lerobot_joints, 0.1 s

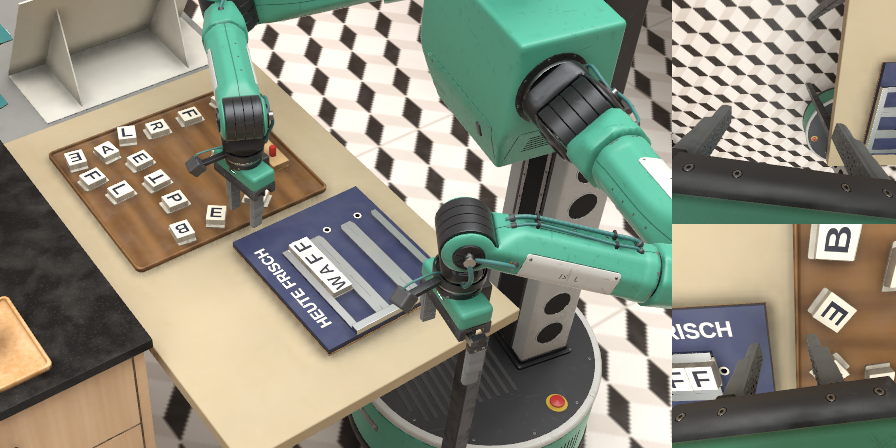R joints 77 20 -82 98 -101 94 58, 550 -8 58, 0 1 -100, 32 -95 -1, 49. L joints 141 84 -123 107 100 -106 23, 453 530 252, -1 0 -100, 0 -100 0, 110. Torso joints 582. Base. Camera 1032 1350 1421, -32 -65 -69, -91 40 4
{"right_j1.pos": 77.3, "right_j2.pos": 19.9, "right_j3.pos": -82.3, "right_j4.pos": 98.2, "right_j5.pos": -101.3, "right_j6.pos": 94.3, "right_j7.pos": 58.5, "right_grip.pos": 44, "left_j1.pos": 141.1, "left_j2.pos": 84.2, "left_j3.pos": -123.2, "left_j4.pos": 107.0, "left_j5.pos": 99.6, "left_j6.pos": -105.9, "left_j7.pos": 22.6, "left_grip.pos": 100, "t1.pos": 582.1, "forward.pos": 0.0, "left.pos": 0.0, "turn_left.pos": 0.0}

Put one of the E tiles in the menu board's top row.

{"right_j1.pos": 76.6, "right_j2.pos": 22.4, "right_j3.pos": -80.8, "right_j4.pos": 96.8, "right_j5.pos": -101.9, "right_j6.pos": 95.2, "right_j7.pos": 76.2, "right_grip.pos": 44, "left_j1.pos": 141.1, "left_j2.pos": 84.2, "left_j3.pos": -123.2, "left_j4.pos": 106.9, "left_j5.pos": 99.6, "left_j6.pos": -105.9, "left_j7.pos": 22.6, "left_grip.pos": 100, "t1.pos": 582.1, "forward.pos": 0.0, "left.pos": 0.1, "turn_left.pos": 0.0}
